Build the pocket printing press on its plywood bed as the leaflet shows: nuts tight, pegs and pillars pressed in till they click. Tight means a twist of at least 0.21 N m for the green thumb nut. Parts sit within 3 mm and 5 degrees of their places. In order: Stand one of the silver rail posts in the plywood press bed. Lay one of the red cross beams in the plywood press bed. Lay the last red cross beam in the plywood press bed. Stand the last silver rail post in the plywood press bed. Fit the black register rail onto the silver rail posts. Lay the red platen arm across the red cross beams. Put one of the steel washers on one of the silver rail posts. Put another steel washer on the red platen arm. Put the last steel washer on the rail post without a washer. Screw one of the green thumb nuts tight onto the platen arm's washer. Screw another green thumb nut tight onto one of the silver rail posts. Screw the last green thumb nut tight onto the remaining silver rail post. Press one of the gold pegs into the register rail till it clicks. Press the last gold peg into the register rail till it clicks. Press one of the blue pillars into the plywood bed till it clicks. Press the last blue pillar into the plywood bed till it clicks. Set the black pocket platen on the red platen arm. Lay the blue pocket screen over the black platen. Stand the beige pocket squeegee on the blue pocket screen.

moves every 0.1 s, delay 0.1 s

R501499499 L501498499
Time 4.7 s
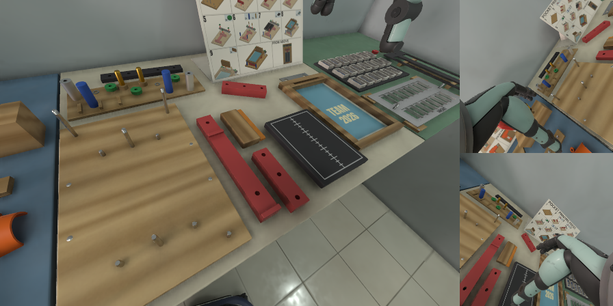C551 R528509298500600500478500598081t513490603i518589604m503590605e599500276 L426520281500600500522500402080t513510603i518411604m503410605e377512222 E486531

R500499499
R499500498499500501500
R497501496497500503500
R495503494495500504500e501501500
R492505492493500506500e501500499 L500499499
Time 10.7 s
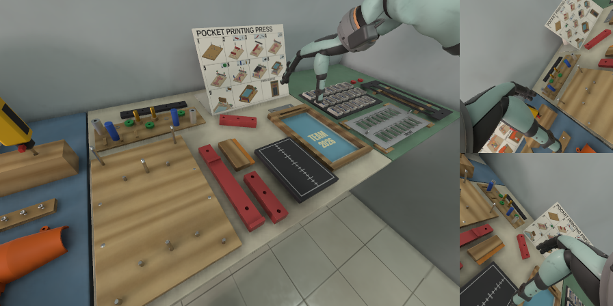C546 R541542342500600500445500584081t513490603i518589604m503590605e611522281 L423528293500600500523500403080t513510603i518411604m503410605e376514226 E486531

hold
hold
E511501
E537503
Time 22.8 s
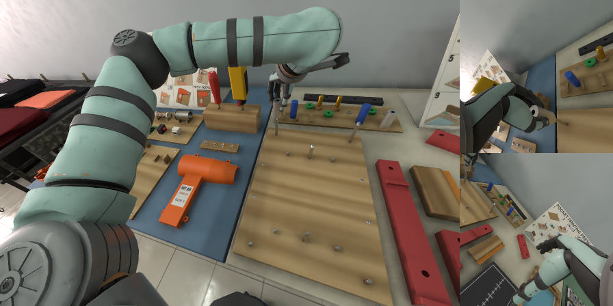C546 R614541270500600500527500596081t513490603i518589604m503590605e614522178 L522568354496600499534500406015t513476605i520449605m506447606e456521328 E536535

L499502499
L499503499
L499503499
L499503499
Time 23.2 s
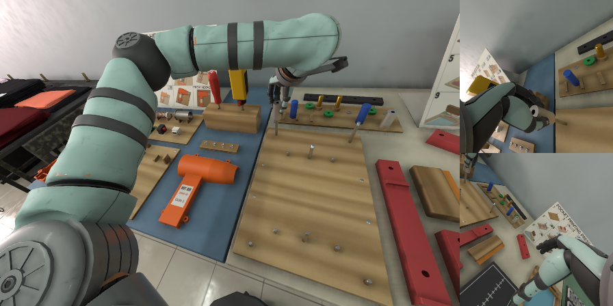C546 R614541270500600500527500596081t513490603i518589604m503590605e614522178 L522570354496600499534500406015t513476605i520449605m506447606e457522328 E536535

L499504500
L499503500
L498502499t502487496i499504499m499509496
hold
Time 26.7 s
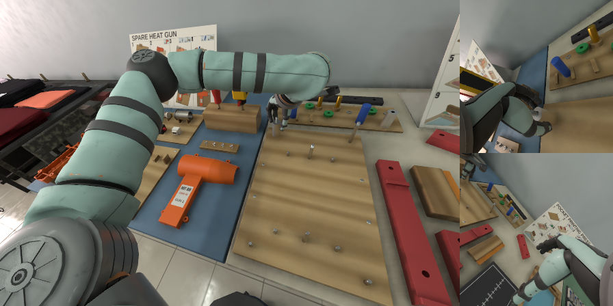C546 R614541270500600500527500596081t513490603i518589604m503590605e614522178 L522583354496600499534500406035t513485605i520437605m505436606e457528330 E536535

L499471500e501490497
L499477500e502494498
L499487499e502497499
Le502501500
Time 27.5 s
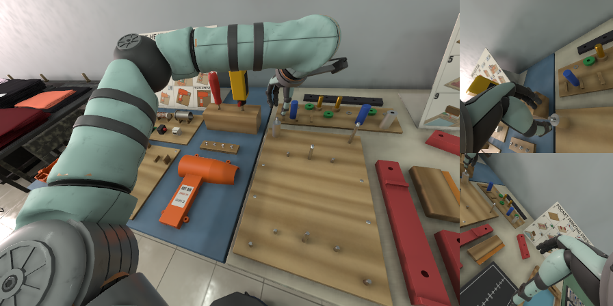C546 R614541271500600500527500596081t513490603i518589604m503590605e614522178 L522570354496600499534500406035t513485605i520437605m505436606e457523328 E536535

B491485501
B485474501
B480465501
B475458502
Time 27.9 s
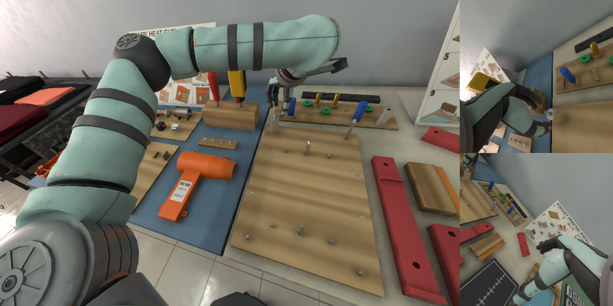C547 R614540270501600500527500596081t513490603i518589604m503590605e615521176 L522571353496600498534500406035t513485605i520437605m505436606e457522326 E536535

B472451502
B470447502
B468445502
B468445502
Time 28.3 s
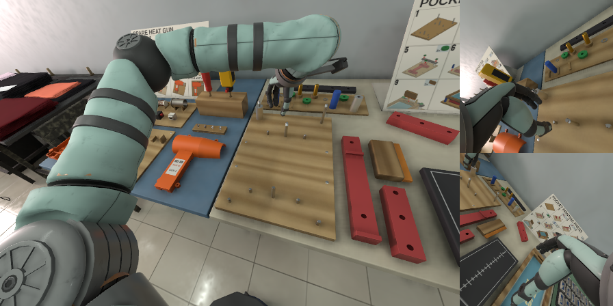C546 R614541270500600500527500596081t513490603i518589604m503590605e615522178 L522570354496600499534500406035t513485605i520437605m505436606e457522328 E536535

B469446502
B471451502
B475457502
B480465502
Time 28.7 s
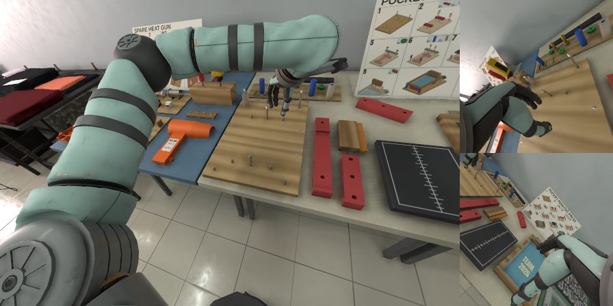C546 R614541271500600500527500596081t513490603i518589604m503590605e615522176 L522570354495600499534500406035t513485605i520437605m505436606e457523326 E536535

B485475501
B491485500
hold
hold
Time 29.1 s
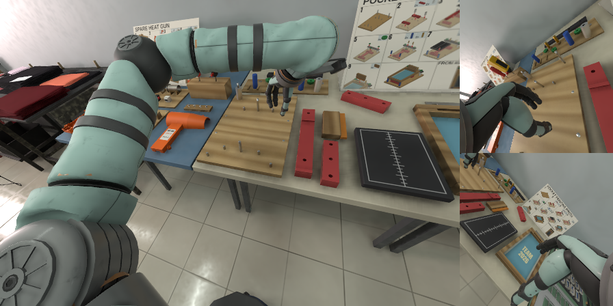C546 R614541271500600500527500596081t513490603i518589604m503590605e614522180 L522570355495600499533501406035t513485605i520437605m505436606e456523329 E536535

L500501499500505500500i500499500
L503500494500510500500t500505500i500495500m501495500
L506500489500514499500
L507502489500517499500
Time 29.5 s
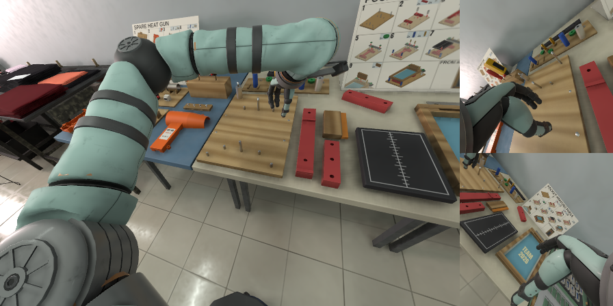C546 R614541270500600500527500596081t513490603i518589604m503590605e615522178 L523571353495600499527500404038t513486605i520435605m505435606e456524328 E536535

L507503491499518500500
L506504492499518500500
L506504491500518499500
L507504490500518499500
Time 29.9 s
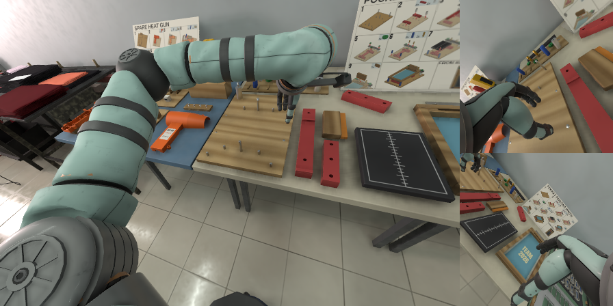C546 R614541271500600500527500596081t513490603i518589604m503590605e614522178 L526573349495600500500500400045t512489605i520432605m506432606e453528330 E536535

L507503490499518499500
L507503490499519499500
L507503491500519500500
L507503491500518500500
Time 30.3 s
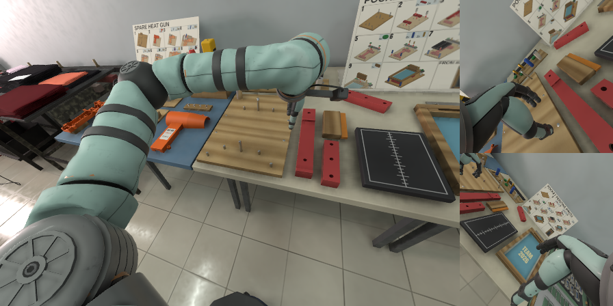C546 R614541270500600500527500596081t513490603i518589604m503590605e614522178 L530575345496600500472499404045t512489605i520432605m506432606e450534332 E536535

L507504491499518499500
L506504490499518499500
L506503490499518499500
L507503491499518499500
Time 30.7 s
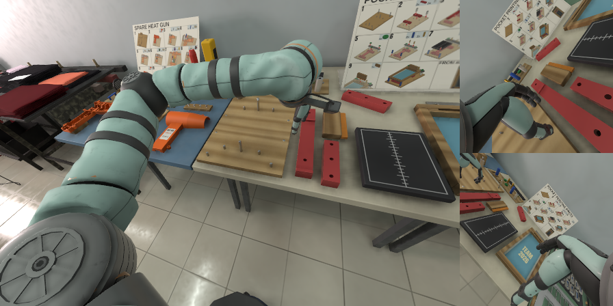C546 R614541271500600500527500596081t513490603i518589604m503590605e614522178 L533577342496600501449499414045t512489605i520432605m506432606e448538332 E536535

L507504491500519499500
L507503490500519499500
L507503490499518500500
L507504491499518500500
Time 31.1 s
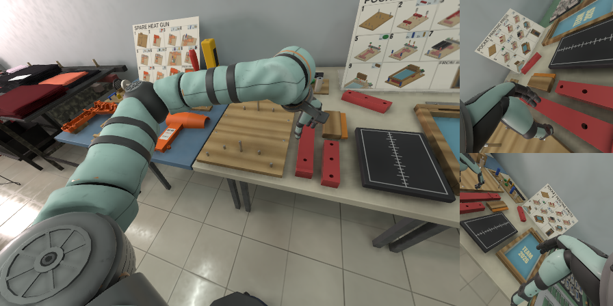C546 R614541271500600500527500596081t513490603i518589604m503590605e614522178 L537579337498600501425499434045t512489605i520432605m506432606e446543332 E536535

L507504491499518499500
L506504491500518499500
L507503491500518499500
L507503490499519500500
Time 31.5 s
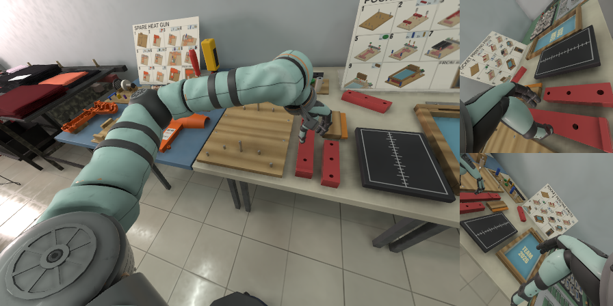C546 R614541271500600500527500596081t513490603i518589604m503590605e614522178 L540582334498600501410499457045t512489605i520432605m506432606e447547333 E536535

L507503490499519500500
L507503491500518499500
L507503491500518499500
L507503491499518499500
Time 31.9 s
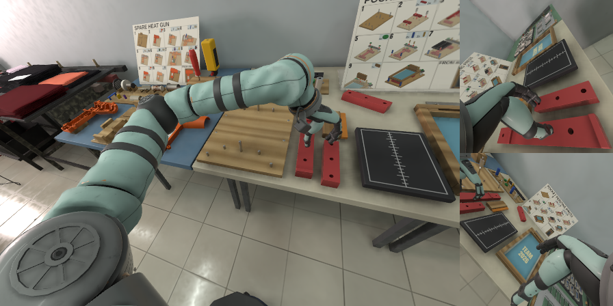C546 R614541271500600500527500596081t513490603i518589604m503590605e614522178 L544583330498600501402499481045t512489605i520432605m506432606e449551333 E536535

L507504490499518500500
L506504491500518500500
L507503491500519499500
L507503491500518499500
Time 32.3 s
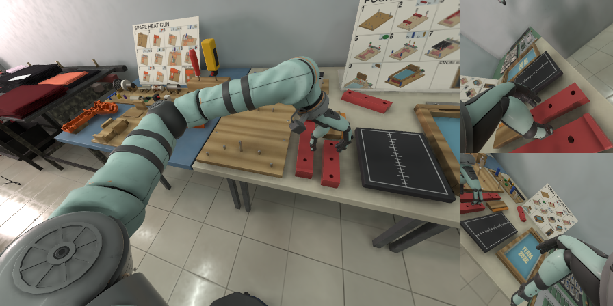C546 R614541271500600500527500596081t513490603i518589604m503590605e614522178 L547586326499600500400499509045t512489605i520432605m506432606e453555332 E536535

L505502492500514500500
L503501494500510500500
L501501497500506500500
L500502499
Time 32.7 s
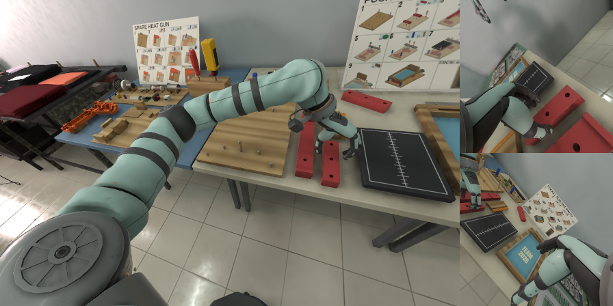C546 R614541270500600500527500596081t513490603i518589604m503590605e614522178 L550587323500600501406500534045t512489605i520432605m506432606e458558331 E536535

L499501499
hold
hold
L499506499
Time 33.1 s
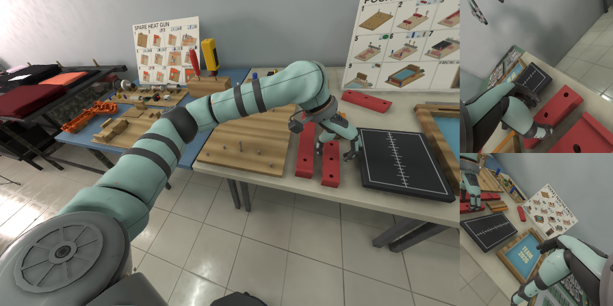C546 R614541270500600500527500596081t513490603i518589604m503590605e614522178 L550588322500600500407499536045t512489605i520432605m506432606e458558331 E536535

L500514499
L500516499
L499514499
L499508499
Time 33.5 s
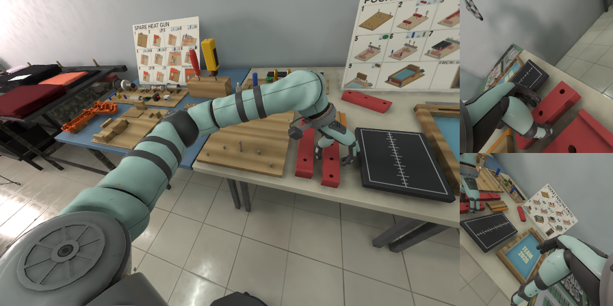C546 R614541270500600500527500596081t513490603i518589604m503590605e614522178 L551594322500600500407499536045t512489605i520432605m506432606e458561331 E536535

L499502499
hold
Lt500496500i500503500m500503500
Lt500494500i500505500m500506500
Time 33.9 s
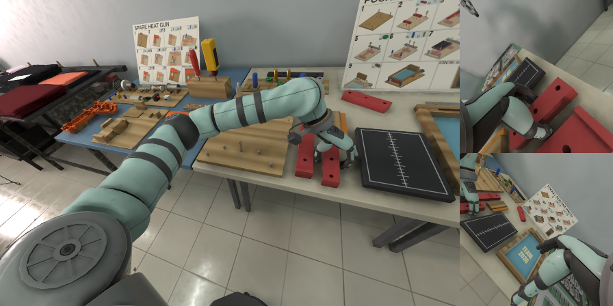C546 R614541270500600500527500596081t513490603i518589604m503590605e614522178 L551596322500600500407499536045t512489605i520432605m506432606e458563331 E536535

Lt500494500i500505500
Lt500495500i500505500m500506500
Lt500501500i500505500m500506500
Lt500501500i500503500m500501500
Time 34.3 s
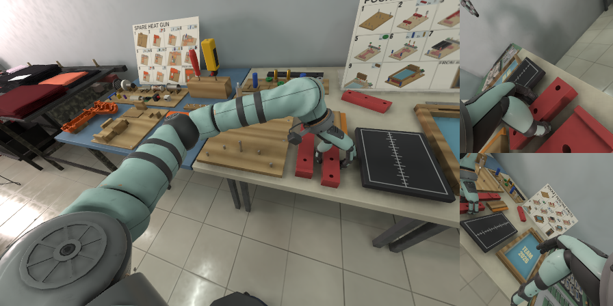C546 R614541270500600500527500596081t513490603i518589604m503590605e614522178 L551596322500600500407499536034t513484605i520437605m506437606e458563331 E536535

Lt500494499m499502499
Lt501487498i499503499m499504498
L499497500t501484497i499505499m500506498
L499491499m500506498
L499484499t501485497i500507499m500508498
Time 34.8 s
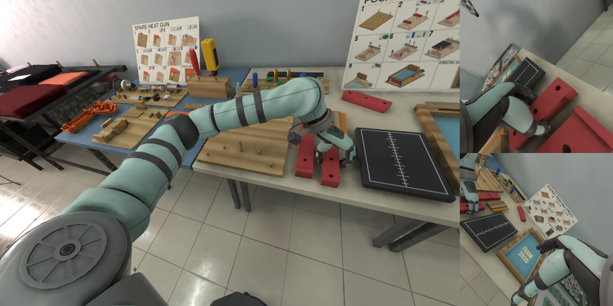C546 R614541270500600500527500596081t513490603i518589604m503590605e614522178 L551596322500600500407499536032t513484604i520439605m505439605e458563331 E536535

L499482499t501486497
L499483499
L499487499
L499492500
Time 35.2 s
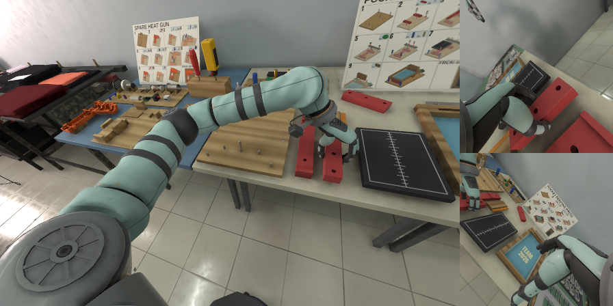C546 R614541270500600500527500596081t513490603i518589604m503590605e614522178 L551591322500600501407499536031t513483604i520439606m506439606e458559331 E536535

hold
hold
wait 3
L499498498
hold
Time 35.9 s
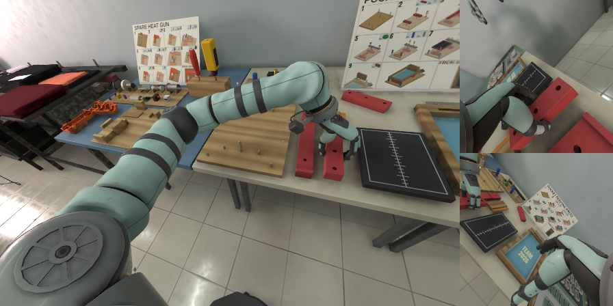C546 R614541270500600500527500596081t513490603i518589604m503590605e614522178 L551589322500600500407499536031t513483604i520439606m506439606e458559331 E536535

hold
hold
L495487500500498499500
L491479501500495499500
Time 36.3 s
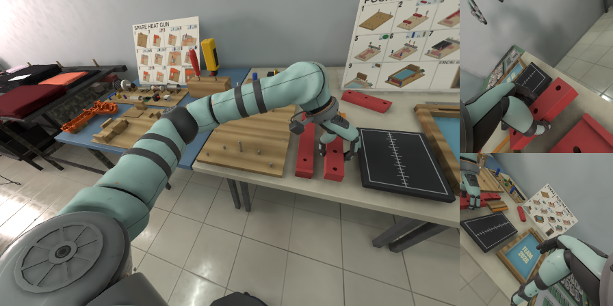C546 R614541270500600500527500596081t513490603i518589604m503590605e614522178 L551588322500600500407500536031t513483604i520439606m506439606e458559331 E536535

L485482503500489500500
L480489506500484500500
L477493507499483500500
L476494507499483500500
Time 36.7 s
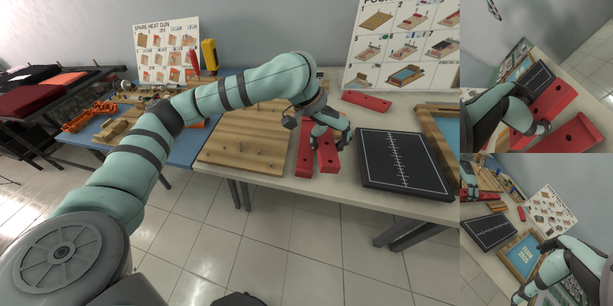C546 R614541270500600500527500596081t513490603i518589604m503590605e614522178 L544582324500600500402500518031t513483604i520439606m506439606e451554332 E536535

L477494506500483500500e477495499
L477494506500482500500
L477494506500482500500
L477494506500483500500
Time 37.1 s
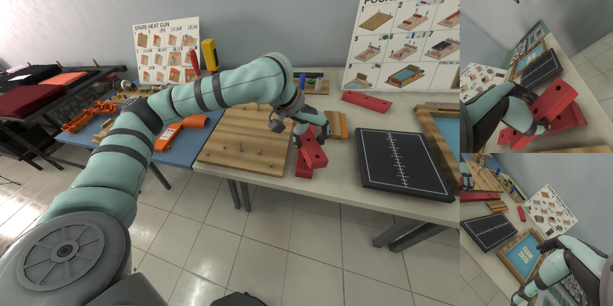C546 R614541271500600500527500596081t513490603i518589604m503590605e614522178 L534581327501600500400501490031t513483604i520439606m506439606e440551332 E536535

L477494506500483500500
L476494506500483501500
L476494506499483501500
L477493506499482500500
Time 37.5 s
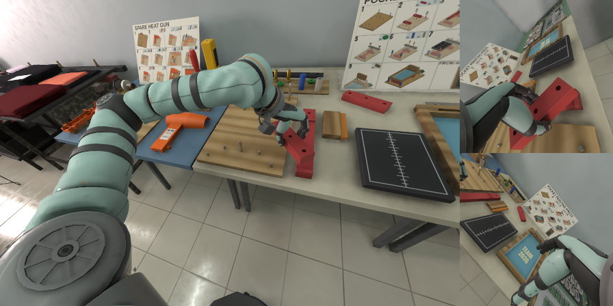C546 R614541271500600500527500596081t513490603i518589604m503590605e615522178 L524579330501600500406501465031t513483604i520439606m506439606e430546330 E536535

L477493506500482500500
L477494506500483500500
L478495506500483500500
L478496506500483500500
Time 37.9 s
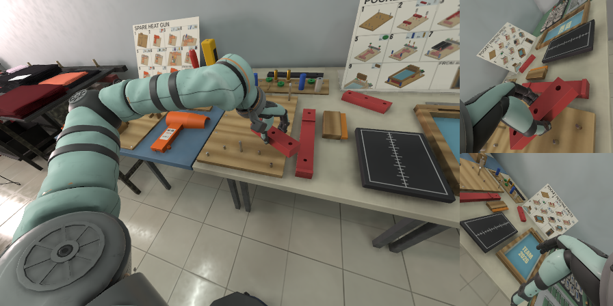C546 R614541271500600500527500596081t513490603i518589604m503590605e615522178 L514577334501600500419501441031t513483604i520439606m506439606e421540327 E536535

L477497506500483501500
L477497506500482501500
L477497506500482500500i499508498m500507498
L477498506500483500500
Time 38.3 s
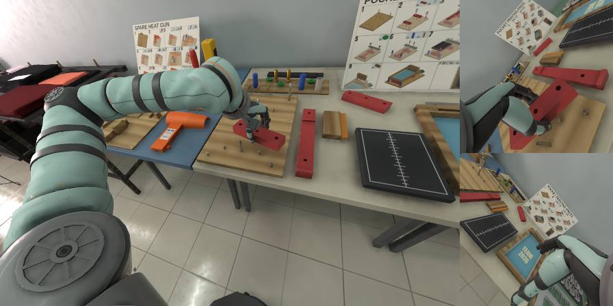C546 R614541271500600500527500596081t513490603i518589604m503590605e615522178 L504577337501600500438501421031t513483604i520439606m506439606e415536324 E536535

L478498506500483501500
L479499506500483501500
L483503505500487500500
L488507503500492500500
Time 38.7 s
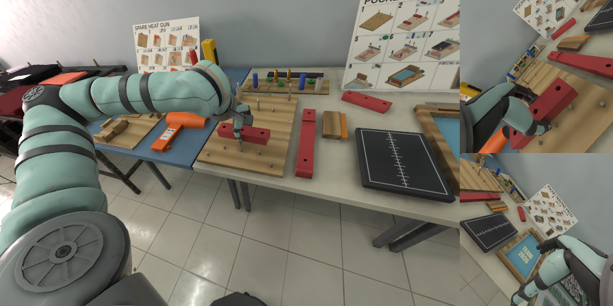C546 R614541271500600500527500596081t513490603i518589604m503590605e615522178 L495577340501600500460501408031t513483604i520440605m506439606e410533320 E536535

L494506500500496500500
L498503499
L500501499
L500499499500500501500
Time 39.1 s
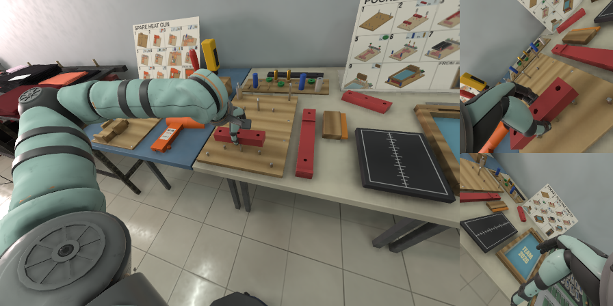C546 R614541271500600500527500596081t513490603i518589604m503590605e615522178 L493580340501600500465501406031t513483604i520440605m506439606e409533319 E536535

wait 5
L500498499
hold
hold
L500499498501499500500
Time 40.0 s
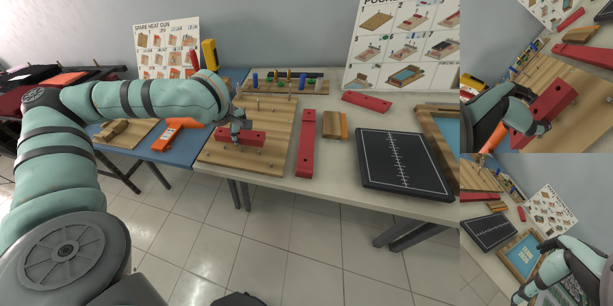C546 R614541271500600500527500596081t513490603i518589604m503590605e615522178 L493580340500600500465500406031t513483604i520440605m506439606e409534320 E536535

L500500498501499501500
L500501499501499501500
L500501500
L499502499
